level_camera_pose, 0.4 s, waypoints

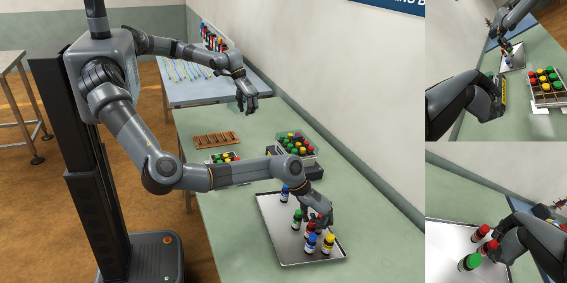R 310 708 612, 0 100 0, 92 0 -39, 23, tips 17 26 123, 25 66 125, 6 65 125, -13 40 67. L 132 565 1082, 0 100 -1, -66 1 75, 21, tips 17 -29 123, 25 -66 124, 6 -65 125, -13 -40 66. Base. Camera 797, 0 56 83, 100 1 0
R577677403500600500592500461023t500500500i500500500m500500500r500500500 L533641521500600499434501575021t500500500i500500500m500500500r500500500 B500500500

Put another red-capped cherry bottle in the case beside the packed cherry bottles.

R578679403500600500592500460003t500504500i500495500m500492500 Lr500500499
